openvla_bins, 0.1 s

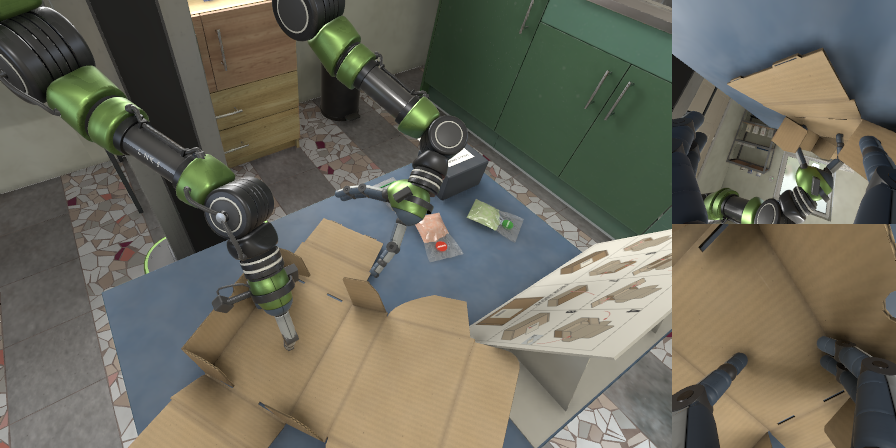R -104 166 667, -4 64 77, -52 -67 53, 78, tips 0 -49 145, 12 44 147, -12 48 147. L 40 15 743, -81 50 30, 34 82 -45, 126, tips 0 89 137, 12 -88 138, -12 -88 138. Base. Camera 640, 3 -64 -77

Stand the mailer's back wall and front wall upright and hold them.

125 125 131 127 133 133 169 128 128 128 128 128 128 128 128 128 128 128 128 128 128 128 255 128 128 128 128 128 128 128 128 128 128 128 128
